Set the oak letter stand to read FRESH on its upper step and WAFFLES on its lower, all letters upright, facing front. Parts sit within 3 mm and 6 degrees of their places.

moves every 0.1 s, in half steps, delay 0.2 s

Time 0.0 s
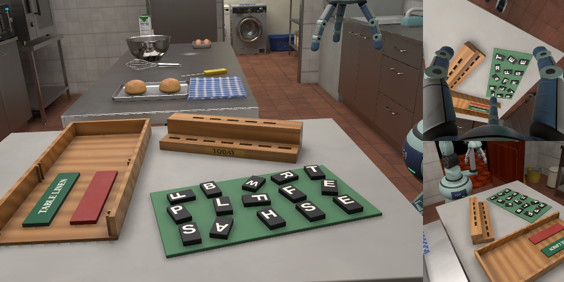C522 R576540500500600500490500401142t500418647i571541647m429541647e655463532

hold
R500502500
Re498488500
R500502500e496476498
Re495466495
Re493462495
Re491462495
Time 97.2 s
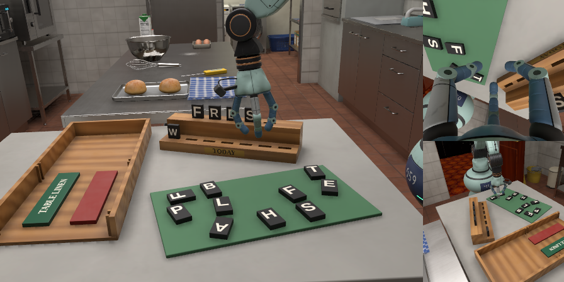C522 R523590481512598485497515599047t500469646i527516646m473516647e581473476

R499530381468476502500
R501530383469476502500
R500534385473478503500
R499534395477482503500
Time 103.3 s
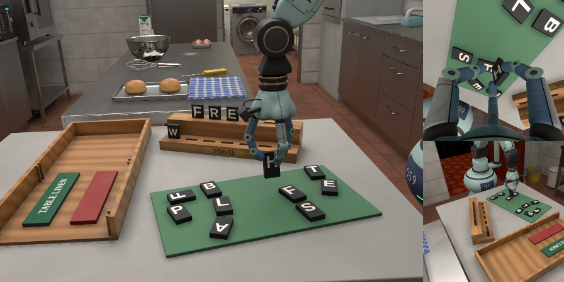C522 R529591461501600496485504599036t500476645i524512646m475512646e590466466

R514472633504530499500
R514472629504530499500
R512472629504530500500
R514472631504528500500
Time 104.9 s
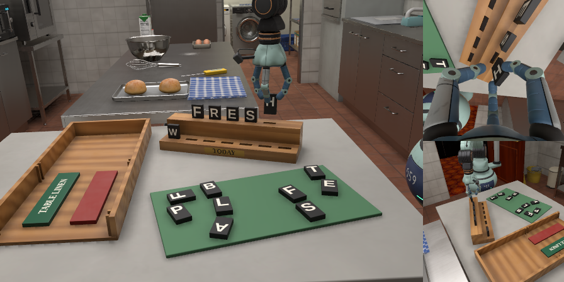C522 R537580531500600500535500594036t500476645i524511646m475512646e595467491

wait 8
R501512494497500510500
R501524488492498519500
R505522495490498519500
R505514505488500515500
R503510506
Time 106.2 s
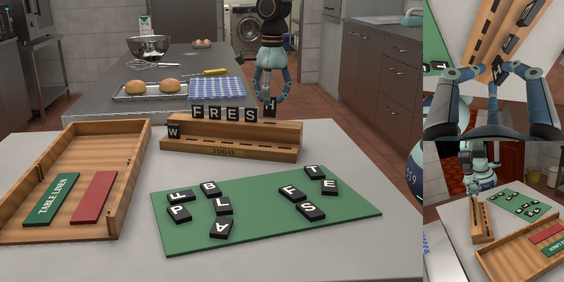C522 R537584530492600496534506594036t500476645i524511646m475512646e596466492

R501508504
R502504502
R504504502
R506504501502500498500
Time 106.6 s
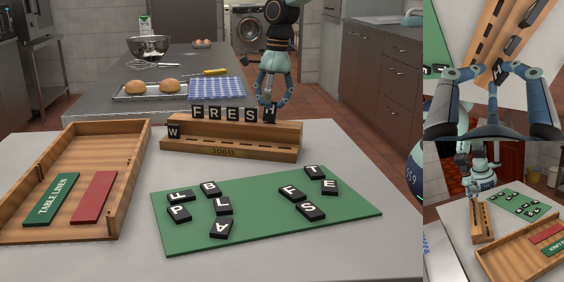C522 R537586531487599492533512593036t500476645i524511646m475512646e596467494

R502506498507500493500
R497508490518500486500
R490510483525502481500
R486510482524502483500
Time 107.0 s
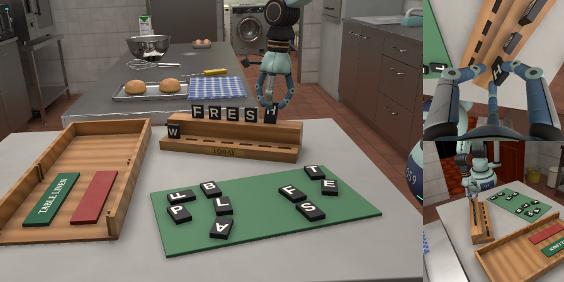C522 R538587531491599496534507594036t500476645i524511646m475512646e595467493

R487512488520500486500
R493512493513500490500
R497510496
R498506498
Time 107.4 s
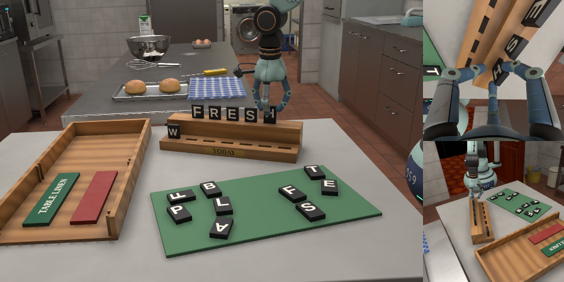C522 R536589528503599512534488593036t500476645i524511646m475512646e590469489

hold
hold
hold
hold
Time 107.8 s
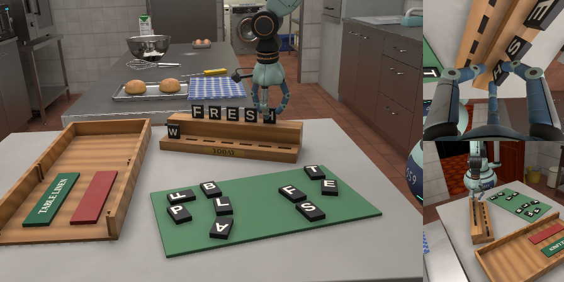C522 R536590528504599513534486593036t500476645i524511646m475512646e589470488

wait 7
R500498500
R502496498t500499500i496500499m504500499
R502494498t500496501i500502500m501501500
R502492500t500493501i503504500m498503500
Ri503504500m497503500
R500498500i503504500m497503500
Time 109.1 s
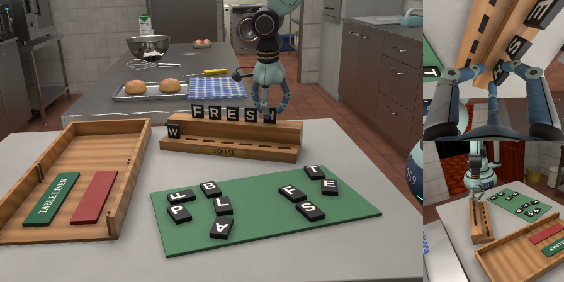C522 R536590528504599513534486593039t500474646i525512646m475513646e590469488

Rt500498500i501502500
Rm500501500
hold
Ri500499500
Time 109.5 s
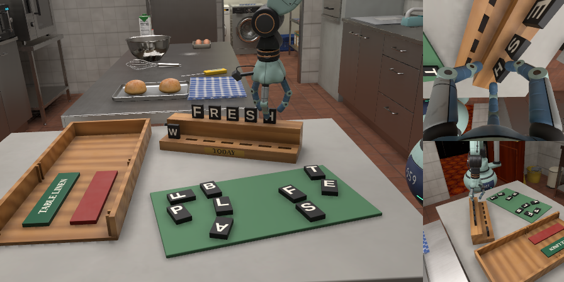C522 R536589528504599513534486593048t500469646i528516646m472516646e590469488

hold
R500494500
R500488500
R500480500
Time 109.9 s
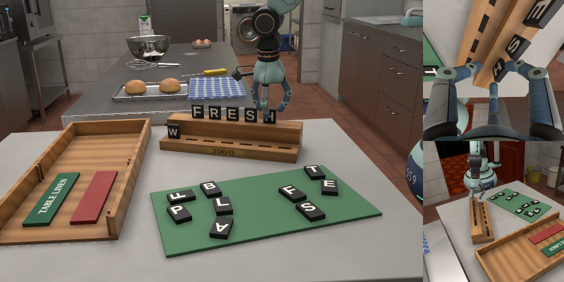C522 R536589528504599513534486593048t500468646i528516646m473516646e590469488

R500474496500496498500
R493470473502482496500
R483472441503464494500
R475488410503444490500
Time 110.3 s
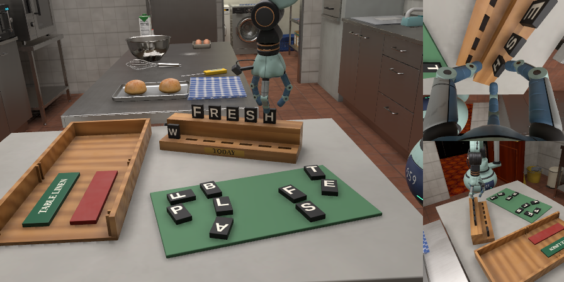C522 R536583526504599514529485595048t500468646i528516646m473516646e593466486

R471506394504430486500
R471518392504422482500
R472522398504420480500
R474522404502418480500
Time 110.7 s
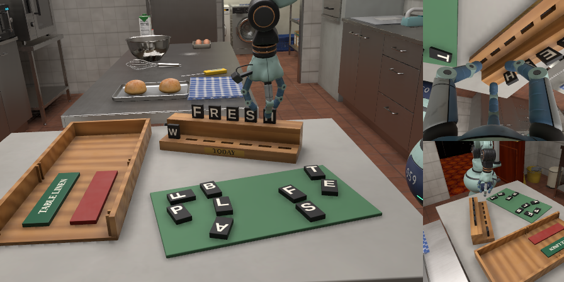C522 R531583507505598519487482597048t500468646i528516646m473516646e592465478

R475520412501420478500
R474520416501422478500
R474520418501420476500
R474518420501420474500
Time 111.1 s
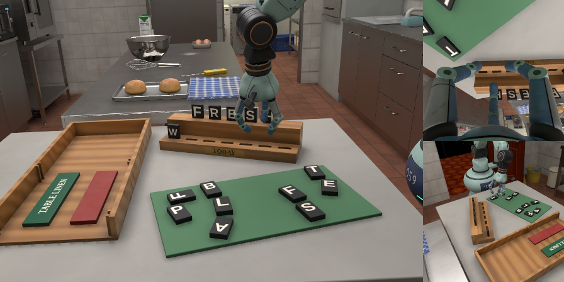C522 R524588485507596526425488565048t500468646i528516646m473516646e585470466

R473518422501422474500
R471518422501422474500
R470516422501422472500
R468516421502424470500
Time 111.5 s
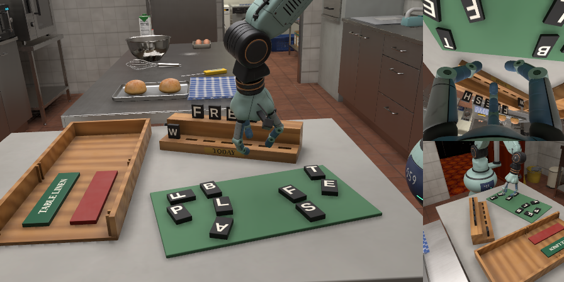C522 R518592468509594533401505511048t500468646i528516646m473516646e578476457

R466518419500424468500
R464518415500424466500
R461520410500424466500
R456524402501424464500
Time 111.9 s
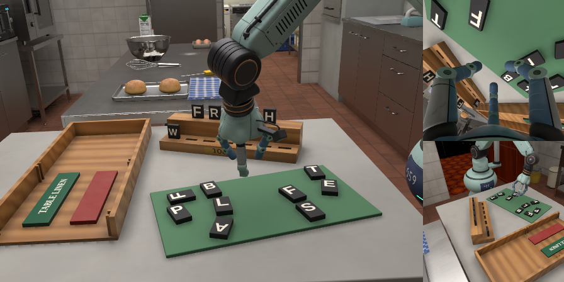C522 R512595452510592538411526462048t500468646i528516646m473516646e573483448

R454526402498428466500
R459528410498438469500
R465530423499450476500
R475532444500466482500
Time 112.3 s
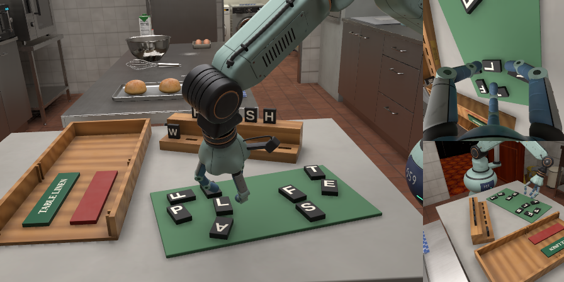C522 R502600429512589545458545421048t500468646i528516646m473516646e565504432

R484530464500478488500
R492520483499488494500
R499510496
hold
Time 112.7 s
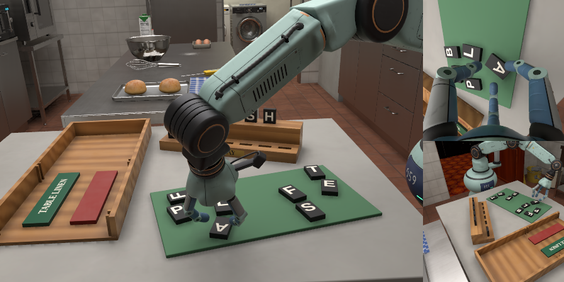C522 R498606421512587547479549415048t500468646i528516646m473516646e562517427

R500500500500500502500
hold
hold
R500510504500502500500
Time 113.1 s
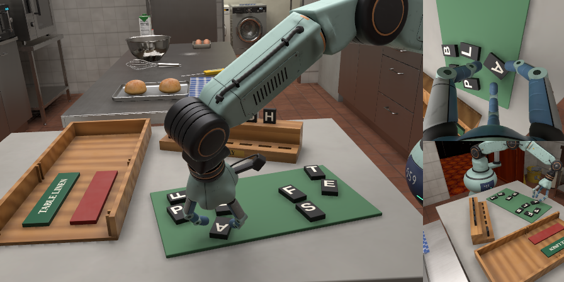C522 R498606421512588547479548415048t500468646i528516646m473516646e562517426

R498520504500504500500
R498528502
R500530502
R500522502
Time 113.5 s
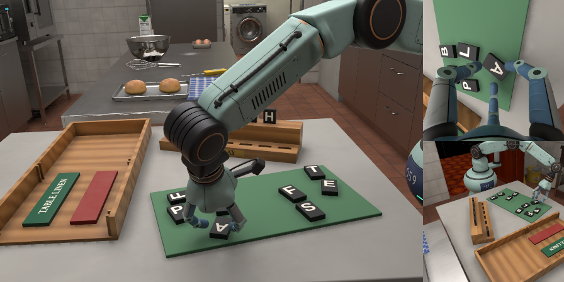C522 R498610421513587547478548415048t500468646i528516646m473516646e561520426

R500514500
hold
hold
Ri500501500m500500501
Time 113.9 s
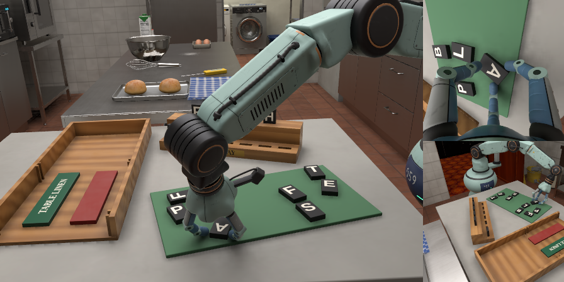C522 R498613421512588547478548415047t500468646i528515646m473515646e561522426

hold
Rt500504501i496499501m503499501
Rt500504500m504499500
R500500500t500504500i496499500m504499500
Rt500501499i498500499
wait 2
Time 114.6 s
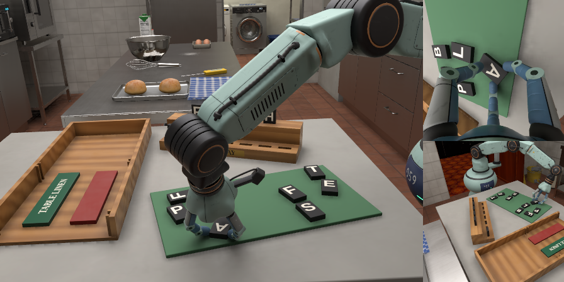C522 R498613421512588547478548415041t500472646i525514647m475514647e561522426

hold
R500496500
R500490502
R501480504
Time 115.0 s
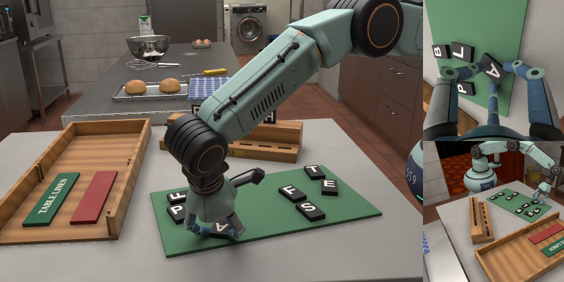C522 R498613421512588547478548415041t500472646i525514646m475514647e561522426

R503472508496500501500
R504464517488500502500
R505462523479500505500
R507468525467500508500
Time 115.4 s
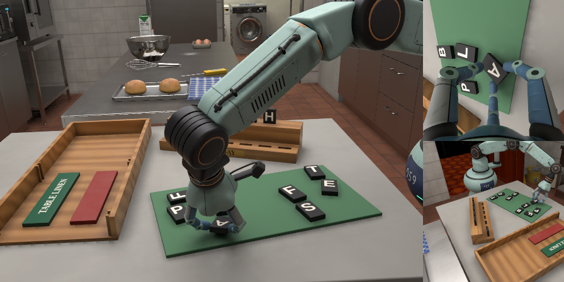C522 R498610422512588546477547415041t500472646i525514646m475514647e561517427

R507472523454500510500
R505468521452500512500
R504464517460502511500
R501478508477502505500
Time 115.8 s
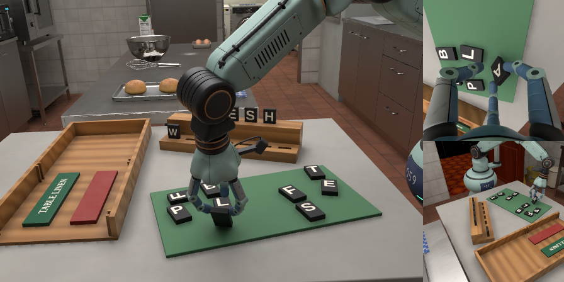C522 R499603426506597524476525406041t500472646i525514646m475514647e565499438

R500492502
R500500498498500500500
hold
R500500500
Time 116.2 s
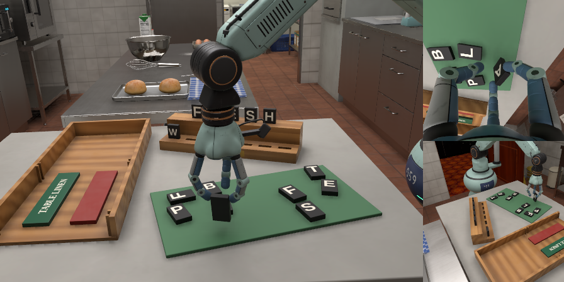C522 R499598428501600505474505404041t500472646i525514646m475514647e569489445

R500498504500502500500t500502500i497499499m503498499
R498486520500514500500t500503500i494497499m506497498
R497474542500528500500
R495474572500548502500t500502499i494498498m506498498
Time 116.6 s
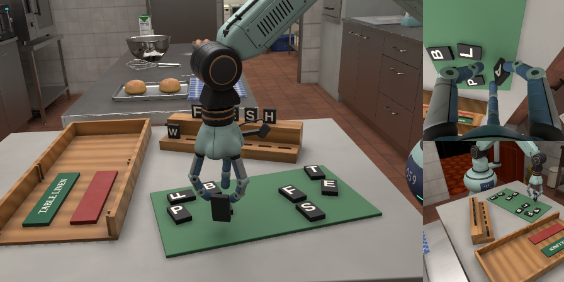C522 R499598428501600505472505404040t500473646i525514646m475513647e569489446

R492480596500568504500
R489486603500578504500
R489490601500582502500
R490494594502584502500
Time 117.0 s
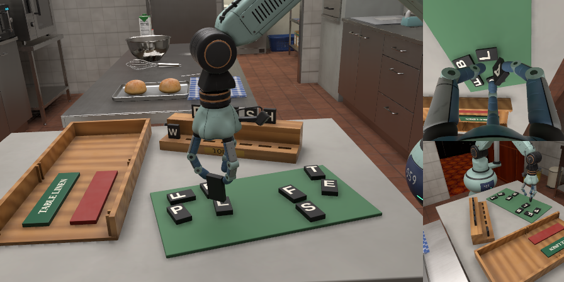C522 R498593445501600504436504423036t500476645i524512646m476512646e570485456

R489494587502584502500i495499499
R488494583502584502500
R486496583500584502500
R484496581500584502500
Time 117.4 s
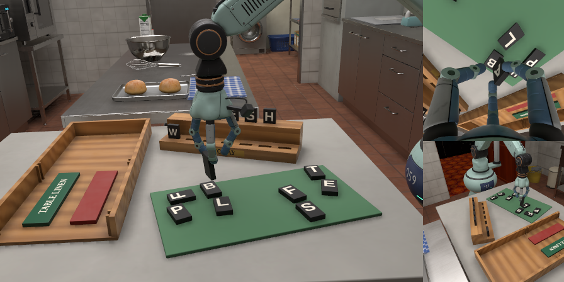C522 R496591465501600503403502475036t500476645i524512646m476512646e569485465

R484494579502584502500
R482494578502584502500
R482496580502584502500
R480496582500584502500
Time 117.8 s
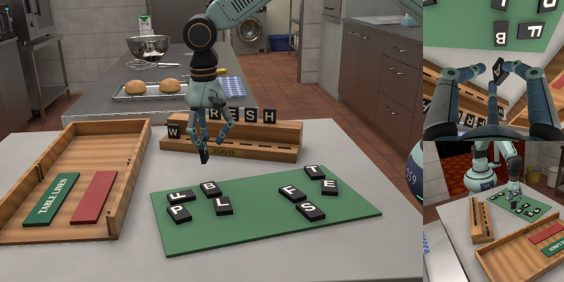C522 R492590482502600502407501537036t500476645i524512646m476512646e567488473

R477494584500584502500
R477494588502584502500
R476496592502584500500
R473496601500584500500
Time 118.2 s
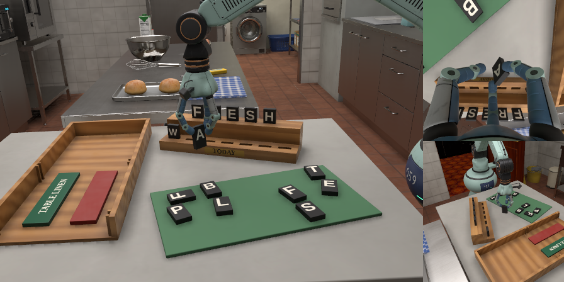C522 R488589498502600501441501581036t500476645i524512646m476512646e565493480

R472498607500580500500
R475502600502570500500
R479508588502558500500
R484514564502540502500
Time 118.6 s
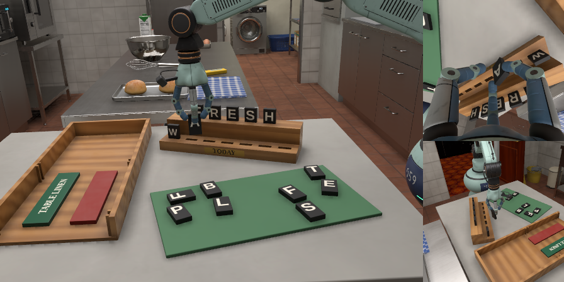C522 R482588522502600499505501600036t500476645i524512646m476512646e560510494

R489520541502526502500
R494516519502514500500
R497512506
hold
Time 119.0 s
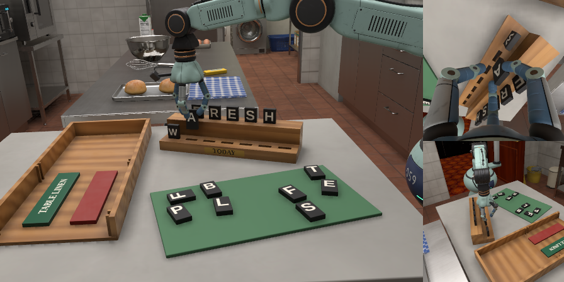C522 R479591534501600499531500595036t500476645i524512646m476512646e558522500

R500504500
hold
hold
hold
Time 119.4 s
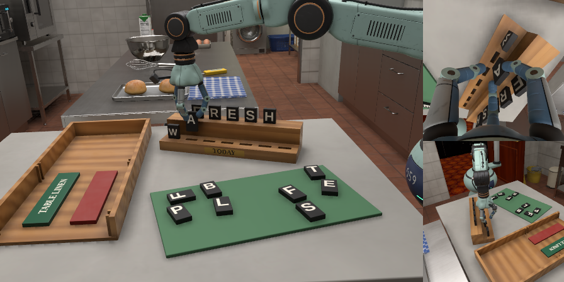C522 R479592535502600500533500594036t500476645i524512646m476512646e557524500

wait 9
R500510496492498513500
R503520492485498522500
R508516497483498522500
R506514503486498514500
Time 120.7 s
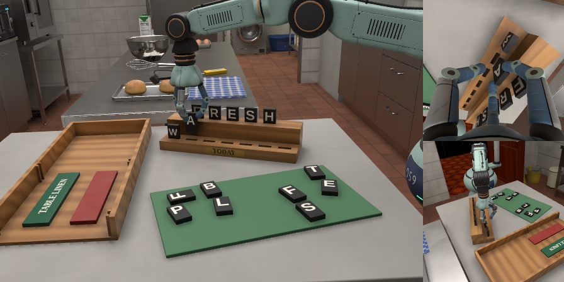C522 R479594534496600496532505595036t500476645i524512646m476512646e560516501

R503510506491500507500
R501508504
R501504504
R503504504
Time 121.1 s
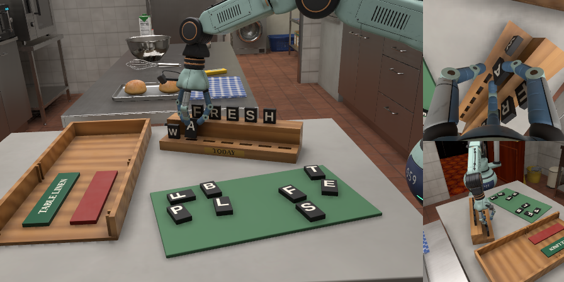C522 R480597534487598488531515594036t500476645i524512646m476512646e562513503

R504504500504500499500
R502504496509502495500
R498508488516502486500
R490510483525500481500
